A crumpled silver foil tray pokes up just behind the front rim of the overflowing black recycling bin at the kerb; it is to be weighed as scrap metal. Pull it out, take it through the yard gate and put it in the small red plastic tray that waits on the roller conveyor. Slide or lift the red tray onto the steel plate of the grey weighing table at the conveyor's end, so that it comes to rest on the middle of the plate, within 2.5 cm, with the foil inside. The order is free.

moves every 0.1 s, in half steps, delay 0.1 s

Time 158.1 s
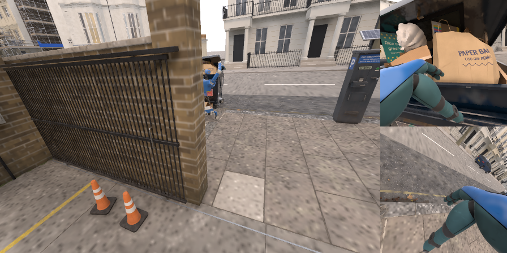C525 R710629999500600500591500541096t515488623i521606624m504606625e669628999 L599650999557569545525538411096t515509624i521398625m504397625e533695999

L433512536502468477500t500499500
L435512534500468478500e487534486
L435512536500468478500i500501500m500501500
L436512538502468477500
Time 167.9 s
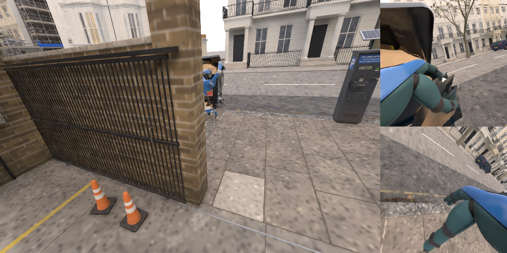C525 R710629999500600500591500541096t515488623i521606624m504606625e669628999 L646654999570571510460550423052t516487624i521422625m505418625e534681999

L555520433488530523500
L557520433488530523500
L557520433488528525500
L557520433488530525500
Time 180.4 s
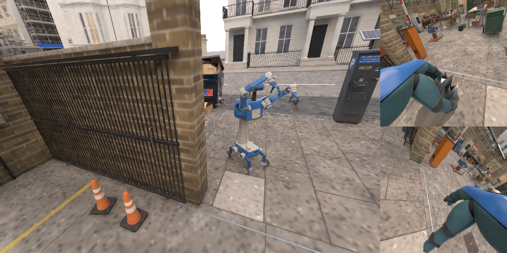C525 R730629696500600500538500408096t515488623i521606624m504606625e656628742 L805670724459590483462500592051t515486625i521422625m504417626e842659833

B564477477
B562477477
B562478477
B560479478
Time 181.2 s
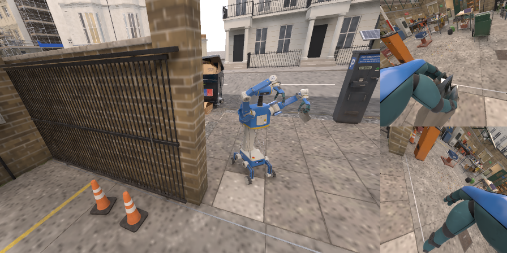C525 R713629637500600500525500403096t515488623i521606624m504606625e645628693 L791670655457590489475500597051t515486625i521422625m504417626e842659757

B549483482
B546484484
B543484484
B540486485
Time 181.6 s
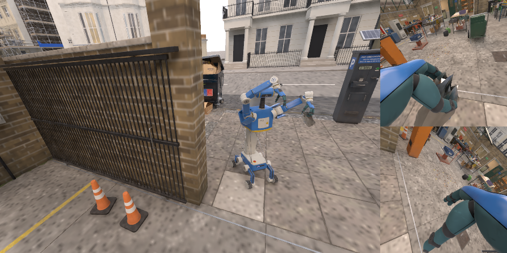C525 R704629615500600500520500402096t515488623i521606624m504606625e639628673 L783670629457590491480500598051t515486625i521422625m504417626e840659727

B538487486
Lm501507498 B534488488
B530489489
B528490490
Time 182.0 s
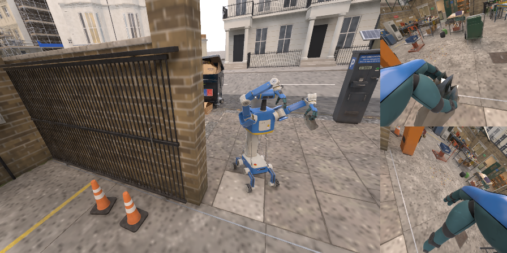C525 R696629598500600500516500401096t515488623i521606624m504606625e634628659 L775670609457590493484500599051t515486625i521422625m504418626e836659704

B525492491
B522493492
B518494493
B515495494
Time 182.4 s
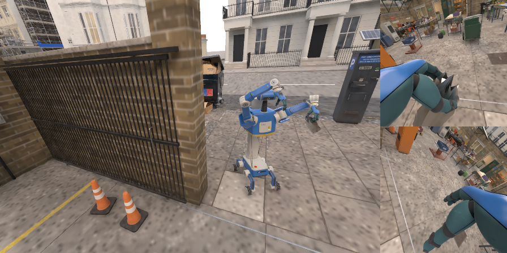C525 R690629588500600500513500401096t515488623i521606624m504606625e630628649 L770670596456590494487500599051t515486625i521422625m505418625e833659688

B511496496
B508497497
B504498498
hold
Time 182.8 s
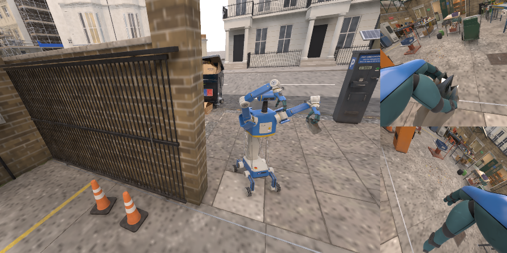C525 R688629583500600500512500401096t515488623i521606624m504606625e628628645 L767670591456590495488500599051t515486625i521422625m505418625e832659681

hold
hold
hold
hold
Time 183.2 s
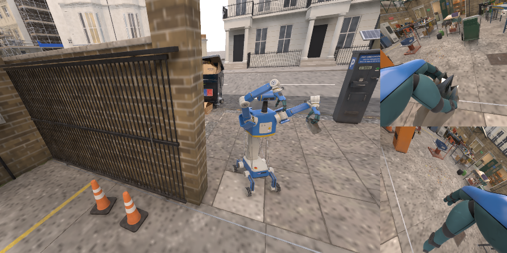C525 R688628584500600500512500401096t515488623i521606624m504606625e627628645 L767670591456590494488500599051t515486625i521422625m505418625e832659681

hold
hold
hold
hold
B503500499
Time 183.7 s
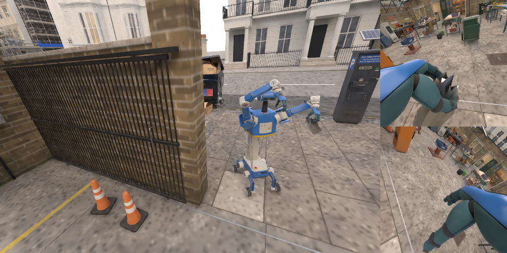C525 R688629583500600500512500401096t515488623i521606624m504606625e627628645 L767670591456590495488500599051t515486625i521422625m505418625e832659681

B506500497
B510500494
B514500492
B518499491
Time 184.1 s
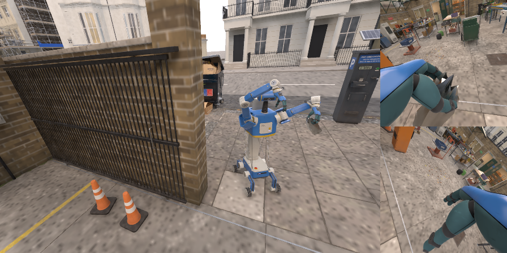C525 R687628582500600500511500401096t515488623i521606624m504606625e627628643 L767670588456590495489500599051t515486625i521422625m505418625e832659677

B521499489
Lt501484498m500506499 B525499487
B528499485
B531499483
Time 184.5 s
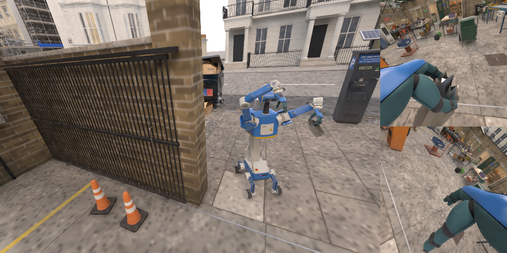C525 R683629573500600500508500400096t515488623i521606624m504606625e626628637 L763670577456590496492500600051t515486625i521422625m505418625e831659664

B534499481
B538499479
B541498478
B544498477
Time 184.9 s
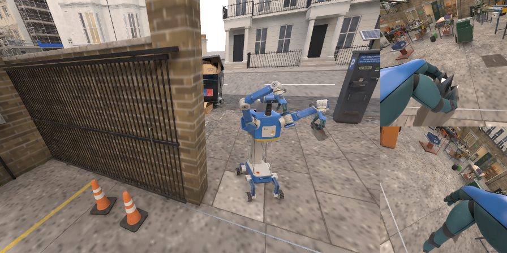C525 R677628559500600500502500400096t515488623i521606624m504606625e623628626 L757670559456590499498500600051t515486625i521422625m505418625e829659641

B547498475
B550498473
B553498472
B556498470
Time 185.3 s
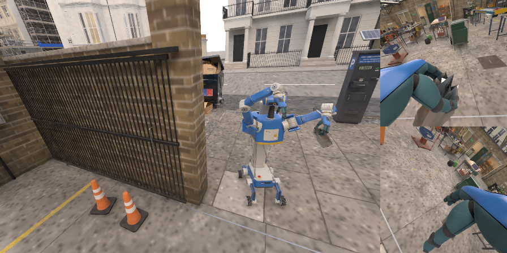C525 R667629541500600500494500400096t515488623i521606624m504606625e618628612 L746670535456590502506500600051t515486625i521422625m505418625e825659611

B557497469
B559497468
B562497466
B564497465
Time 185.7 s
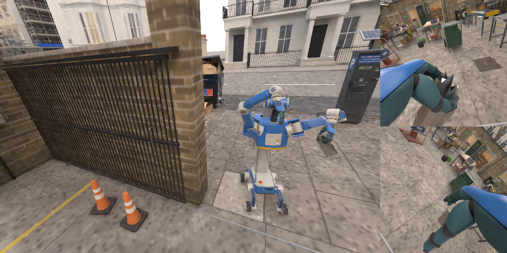C525 R652629520500600500485500401096t515488623i521606624m504606625e610628596 L731670506456590507515500599051t515486625i521422625m505418625e816659575

B565496465
B567496464
B569496463
B571497462
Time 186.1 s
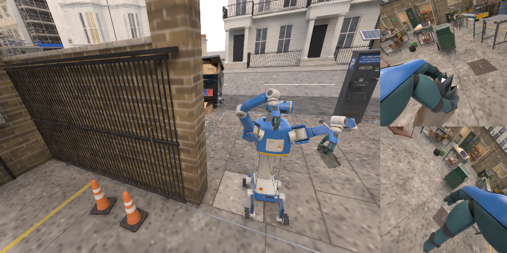C525 R633629498500600500474500403096t515488623i521606624m504606625e599628578 L709670475457590511526500597051t515486625i521422625m504418625e802659535

Lt502484498 B571496462
B573496461
B574496460
B575496459
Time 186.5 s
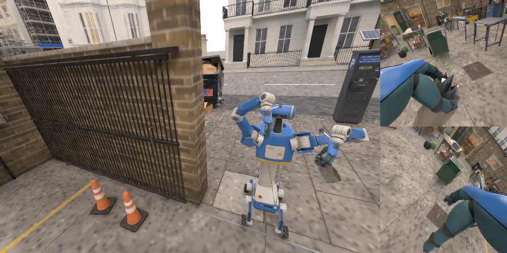C525 R613629479500600500464500407096t515488623i521606624m504606625e586628560 L687670449459590516536500593051t516486625i521422625m504418625e782659493

B574496460
B574496460
B574496460
B575496460
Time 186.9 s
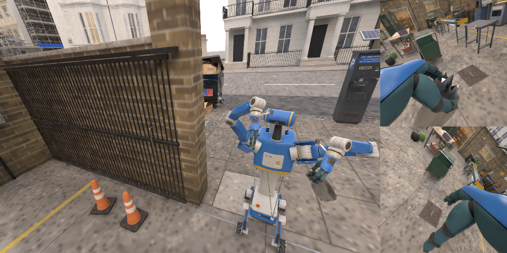C525 R582629457500600500451500413096t515488623i521606624m504606625e569628542 L651670416461590521548500588051t516486625i521422625m504418625e756659452

B574496461
B575495460
B573496460
B572496460
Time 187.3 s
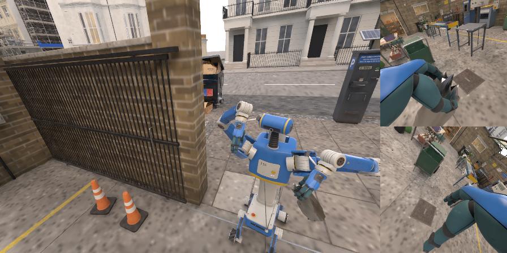C525 R553629441500600500441500419096t515488623i521606624m504606625e550628527 L616670392464590526559500581051t516486625i521422625m504418625e724659414

B571496461
B571496463
B570496463
Lt500484498 B567496463
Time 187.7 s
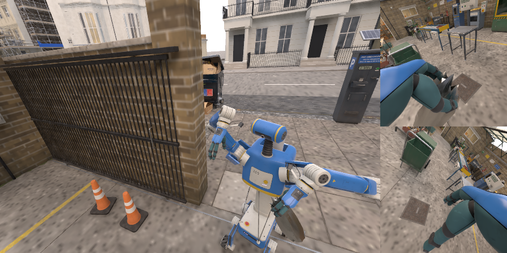C525 R523628429500600500432500427096t515488623i521606624m504606625e531628515 L580670373468590530568500573051t516486625i521422625m504418625e690659382

B566497464
B564497466
B562497467
B559497468
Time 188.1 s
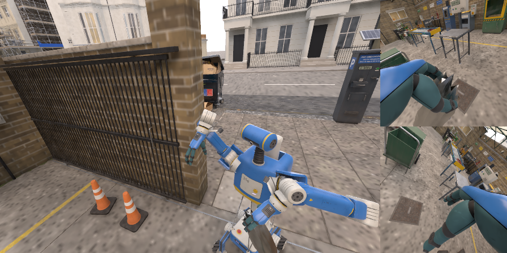C525 R494629421500600500424500435096t515488623i521606624m504606625e512628506 L545670359471590533576500565051t516486625i521422625m504418625e655659356

B557497469
B555497470
B553498471
B550498473
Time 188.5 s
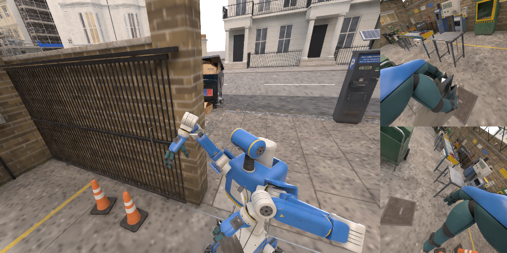C525 R472629418500600500419500442096t515488623i521606624m504606625e494628500 L517670352474590536581500558051t516486625i521422625m504418625e622659337

B548498475
B545498476
B541498477
B538499479
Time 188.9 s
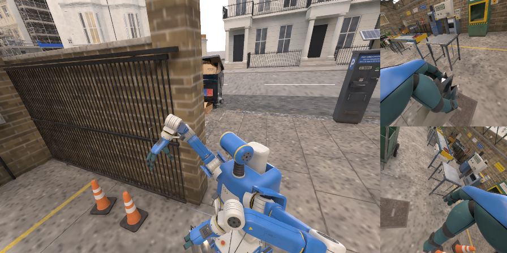C525 R447629416500600500414500449096t515488623i521606624m504606625e479628496 L486670346478590538586500551051t516486625i521422625m504418625e594659323

B535499482
B532499483
B528499485
B525499486
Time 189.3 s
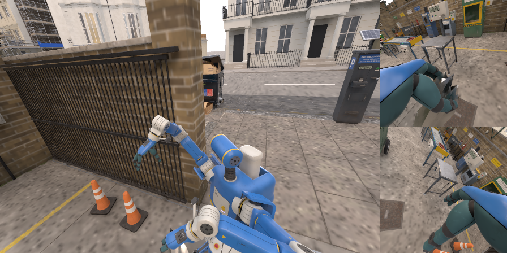C525 R431629416500600500411500455096t515488623i521606624m504606625e468628494 L466670344480590539589500546051t516486625i521422625m504418625e572659315

B521499488
B518499491
Lt499484498 B515500493
B511500494
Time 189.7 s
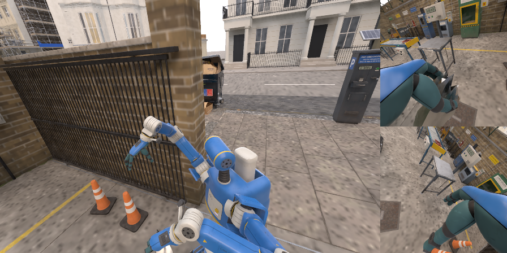C525 R422629417500600500409501458096t515488623i521606624m504606625e461628493 L454670344481590540590500543051t516486625i521422625m504418625e559659310

B506500496
hold
hold
hold
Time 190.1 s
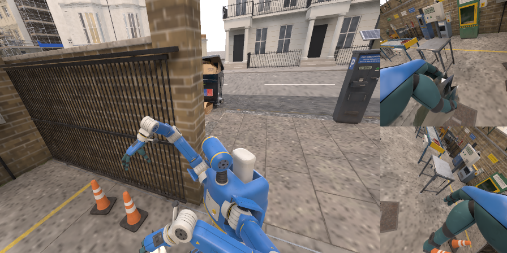C525 R418629417500600500409500459096t515488623i521606624m504606625e459628493 L449670343482590540591500541051t515486625i521422625m504418625e554659309

B501501499
B504503498
B507506497
B509508495
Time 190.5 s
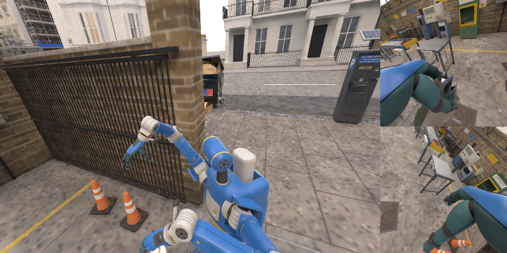C525 R418628417500600500409500459096t515488623i521606624m504606625e459628493 L449670343482590540591500541051t515486625i521422625m504418625e553659308

Lt501484498 B512511494
B515514492
B519516490
B521518489
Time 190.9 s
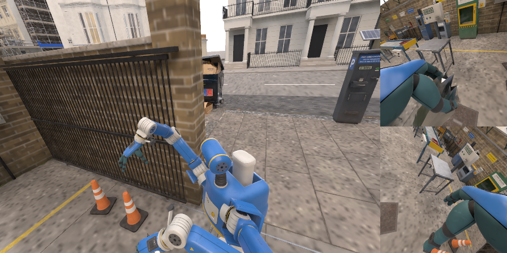C525 R415629413500600500408500461096t515488623i521606624m504606625e457628488 L444670339483590540592500539051t515486625i521422625m504418625e548659301

B524521488
B526524486
B530526485
B532528484
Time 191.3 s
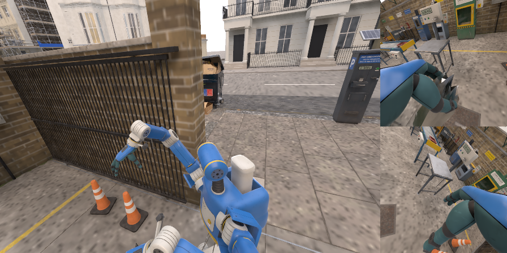C525 R409629407500600500407500464096t515488623i521606624m504606625e453628478 L436670331484590541593500536051t515486625i521422625m504418625e537659289

B535530482
B537532480
B539534480
B541536479
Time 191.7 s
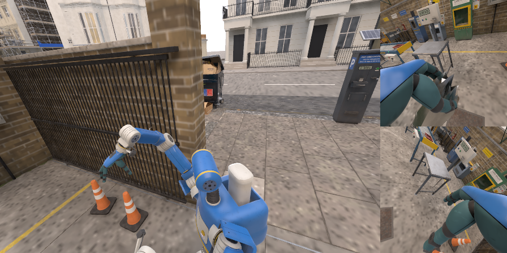C525 R398629395500600500405500470096t515488623i521606624m504606625e446628465 L420670318486590542595500531051t515486625i521422625m504418625e520659271

Lt502483498m499506499 B543537477
B545538476
B547541476
B549542475
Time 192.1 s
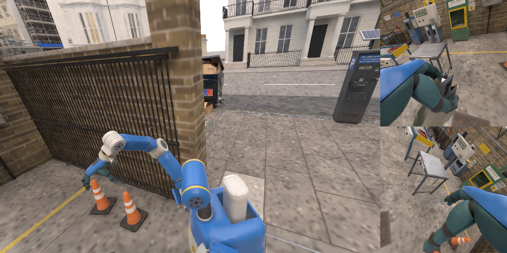C525 R386629384500600500403500475096t515488623i521606624m504606625e438628449 L404670306489590543597500525051t515486625i521422625m504418625e497659251

B551543474
B552544473
B552545473
B554546472
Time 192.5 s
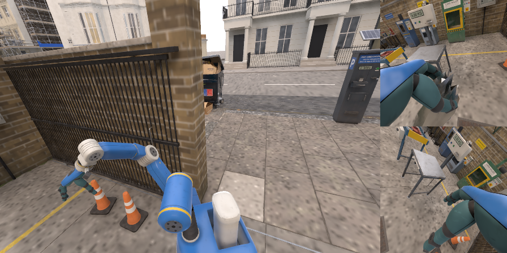C525 R367629369500600500401500484096t515488623i521606624m504606625e426628432 L377670290493590543599500516051t516486625i521422625m503418625e470659229

B555547472
B555548471
B556549471
B557549471
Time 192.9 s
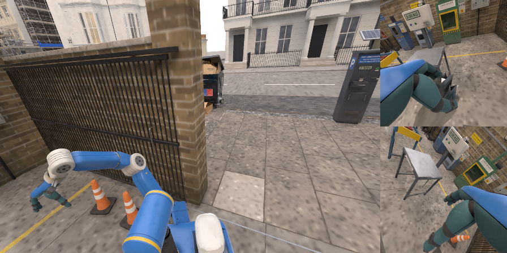C525 R347629356500600500400500493096t515488623i521606624m504606625e412628413 L351670276497590544600500507051t516486625i521422625m503418625e437659208

Lt500484498m501506499 B558549471
B557548470
B556547471
B556548471
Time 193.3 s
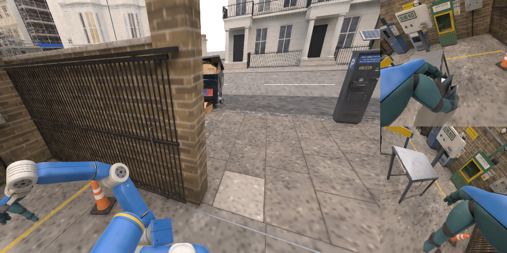C525 R326629344500600500400500502096t515488623i521606624m504606625e395628396 L322670264501590544600500498051t516486625i521422625m504418625e402659188

B556548471
B556548471
B554547472
B553546473
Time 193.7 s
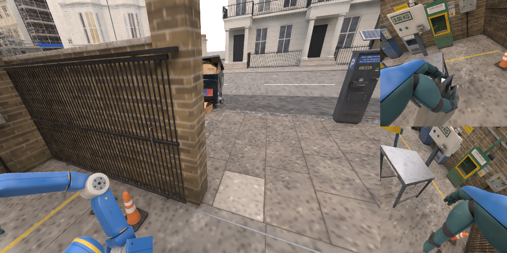C525 R304628335500600500401500511096t515488623i521606624m504606625e377628380 L293670256505590544599500489051t516486625i521422625m504418625e366659173

B553545473
B551543473
B550543474
B548541475
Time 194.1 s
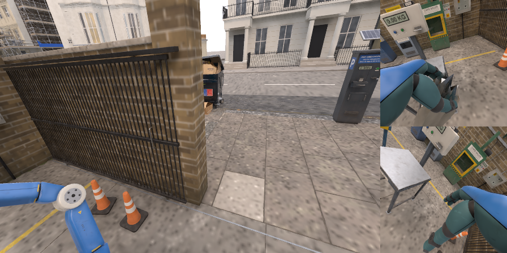C525 R282628327500600500402500519096t515488623i521606624m504606625e359628367 L265670250508590543598500481051t516486625i521422625m504418625e330659161

B547540476
B545539477
B543537478
B541535479
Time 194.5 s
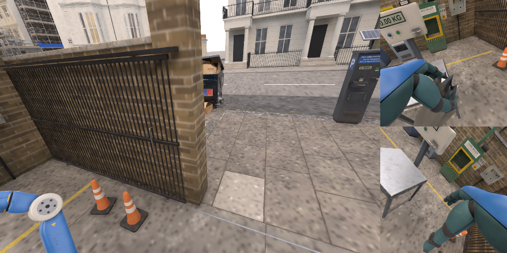C525 R262629323500600500404500527096t515488623i521606624m504606625e342628356 L239670247512590543596500474051t516486625i521422625m504418625e298659153

B538533480
B536532481
B534529482
B532527483
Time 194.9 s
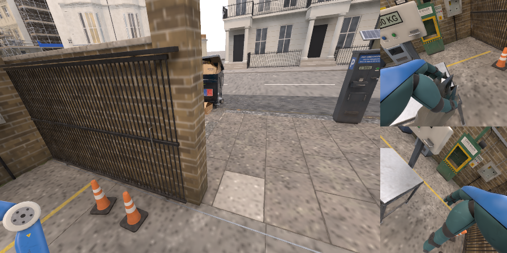C525 R245629320500600500405500533096t515488623i521606624m504606625e328628348 L218670245514590542595500468051t516486625i521422625m504418625e271659149

B529525485
B526523487
B523521488
B520518489
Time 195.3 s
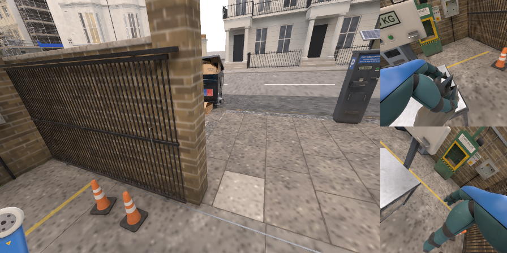C525 R233629319500600500407500537096t515488623i521606624m504606625e316628343 L201670246516590541593500463051t516486625i521422625m504418625e250659147

B517516491
B514513493
B512510494
B509507495
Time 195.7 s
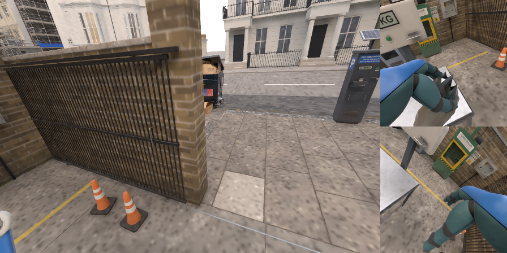C525 R225629318500600500408500540096t515488623i521606624m504606625e309628340 L192670246517590541592500461051t516486625i521422625m504418625e237659145

B505505497
B502502499
hold
Lt499484497
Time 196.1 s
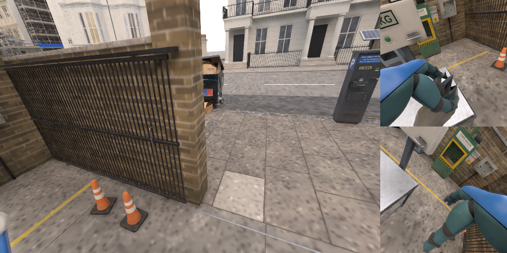C525 R222629318500600500409500541096t515488623i521606624m504606625e307628339 L188670246518590540591500460051t516486625i521422625m504418625e233659145

hold
hold
hold
hold
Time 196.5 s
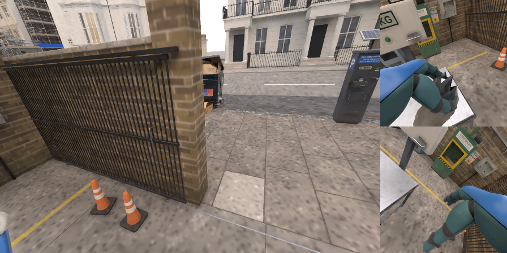C525 R223629319500600500409500541096t515488623i521606624m504606625e307628339 L189670246518590540592500460051t514487624i521422625m504418625e233659145

hold
hold
Lt502483498i500509499
hold
hold
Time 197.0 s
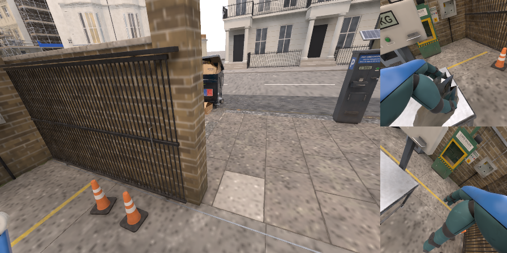C525 R223629318500600500409500541096t515488623i521606624m504606625e306628339 L189670246518590540592500460051t514486624i521422625m504418625e233659145

B500502500
B500506500
B500510500
B501513500
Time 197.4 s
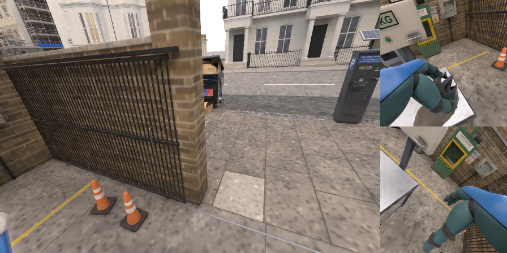C525 R223629318500600500409500541096t515488623i521606624m504606625e306628338 L188670246518590540592500460051t515486624i521422625m504418625e232659144

B501517500
B501521500
B501524500
B501527500
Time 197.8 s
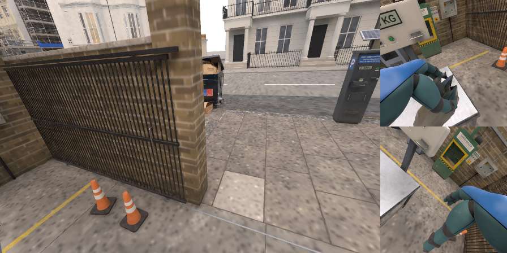C525 R220629313500600500409500541096t515488623i521606624m504606625e303628332 L186670241518590540592500460051t515486624i521422625m504418625e229659138

B501531500
B501534500
B501537500
B502540500
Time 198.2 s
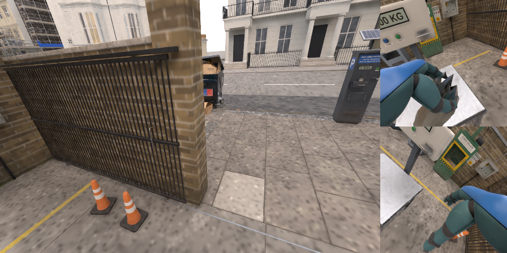C525 R214629300500600500409500541096t515488623i521606624m504606625e297628320 L179670228518590540592500460051t515486624i521422625m504418625e223659126

B502543500
B502546500
B502549500
B502552500
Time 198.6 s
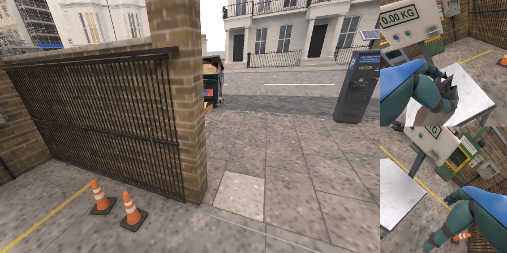C525 R205629283500600500409500541096t515488623i521606624m504606625e289628303 L171670211518590540592500460051t515486624i521422625m504418625e215659109

B502555500
B502557500
B502559500
B502561500
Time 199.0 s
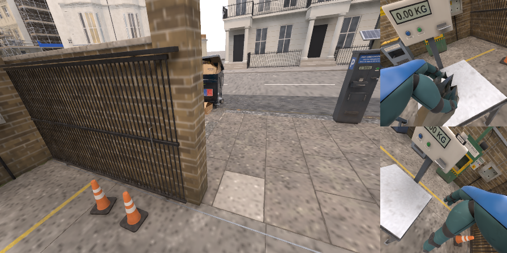C525 R194629261500600500409500541096t515488623i521606624m504606625e278628281 L160670189518590540592500460051t515486624i521422625m504418625e204659087

B503563500
B503565500
B502567500
B502569500
